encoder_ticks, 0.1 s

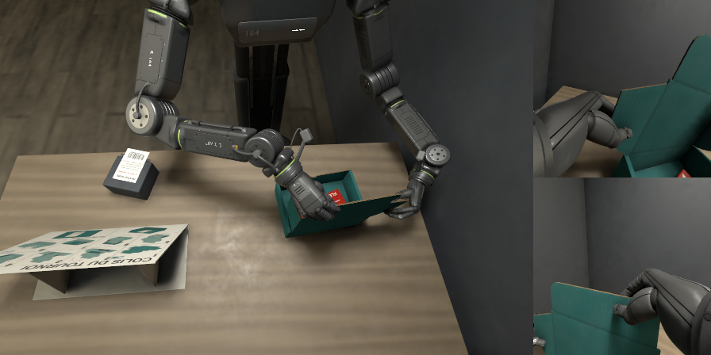R joints 45 27 -60 105 16 -40 83, 564 58 294, 21 72 -66, 94 3 34, 0, tips 13 35 103, 15 46 105, 2 43 104, -10 41 103, -23 42 92. L joints 12 23 9 72 90 -61 -11, 552 260 145, 9 -89 -44, -100 -7 -7, 0, tips 14 -33 104, 19 -43 105, 3 -43 104, -12 -41 103, -23 -41 92. Torso joints 850. Base. Camera 718 -141 829, -41 11 -90, 16 99 4
2562,2352,1364,3240,2231,1591,2987,0,13,35,103,15,46,105,2,43,104,-10,41,103,-23,42,92,2187,2306,2147,2869,3072,1358,1921,0,14,-33,104,19,-43,105,3,-43,104,-12,-41,103,-23,-41,92,850,0,0,2048

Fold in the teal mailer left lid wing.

2562,2353,1364,3242,2230,1591,2988,0,16,61,89,16,28,97,4,35,100,-9,36,100,-23,42,92,2100,2276,2168,2992,3002,1474,2021,1,16,-61,89,15,-25,96,4,-36,100,-10,-35,100,-23,-40,92,850,0,0,2048
